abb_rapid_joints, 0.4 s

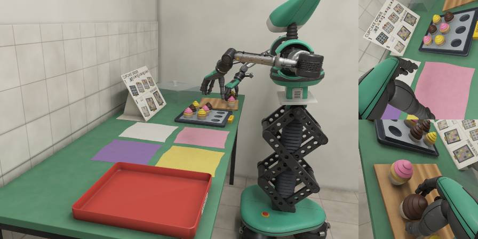R joints 40 101 -69 122 105 -23 -38, 354 -339 49, 1 -1 -100, 73 69 0, 65, tips 15 7 124, 24 88 126, 7 86 126, -10 40 66, -21 39 59. L joints 83 101 -74 116 114 -62 -35, 396 370 234, -1 1 -100, -70 72 1, 96, tips 15 12 123, 21 -106 124, 4 -106 125, -13 -107 122, -28 -104 102. Torso joints 277. Base. Camera 241 1885 585, 20 -93 -30, -98 -22 2
T_ROB_R: MoveAbsJ [40.1,100.9,-68.7,121.7,105.3,-23.5,-38.5], vmax, fine, tool0;
T_ROB_R: g_MoveTo 64.5;
T_ROB_R: Set_thumb [14.7,7.2,124.5];
T_ROB_R: Set_index [24.0,87.7,125.7];
T_ROB_R: Set_middle [6.7,85.7,125.7];
T_ROB_R: Set_ring [-10.1,40.0,65.9];
T_ROB_R: Set_little [-21.2,39.2,59.2];
T_ROB_L: MoveAbsJ [82.8,100.9,-73.7,115.9,113.9,-61.7,-35.0], vmax, fine, tool0;
T_ROB_L: g_MoveTo 96.0;
T_ROB_L: Set_thumb [15.1,12.0,123.1];
T_ROB_L: Set_index [21.1,-105.7,124.2];
T_ROB_L: Set_middle [4.0,-106.3,125.3];
T_ROB_L: Set_ring [-12.5,-106.8,121.6];
T_ROB_L: Set_little [-28.1,-104.4,102.2];
Set_torso [277.4];
Set_base [0.0,0.0,0.0];

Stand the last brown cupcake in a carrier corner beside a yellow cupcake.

T_ROB_R: g_MoveTo 53.3;
T_ROB_R: Set_thumb [14.8,12.9,124.5];
T_ROB_R: Set_index [24.0,81.8,125.7];
T_ROB_R: Set_middle [6.6,77.5,125.8];
T_ROB_R: Set_ring [-10.2,40.0,65.8];
T_ROB_R: Set_little [-20.9,39.2,59.2];
Set_base [0.0,0.1,0.0];
